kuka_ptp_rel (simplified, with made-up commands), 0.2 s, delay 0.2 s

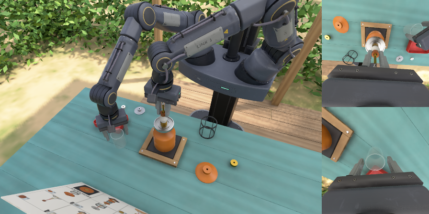R joints 1 67 -4 54 -20 59 -49, 641 -212 71, 0 0 -100, 84 -54 0, 70. L joints -27 56 5 68 -23 68 54, 532 -45 214, 0 0 -100, 22 -98 0, 21. Torso joints 540. Base. Camera 894 230 710, -55 -43 -72, -59 81 -4

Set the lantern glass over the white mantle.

R: GRIP(53.6)
L: GRIP(34.2)
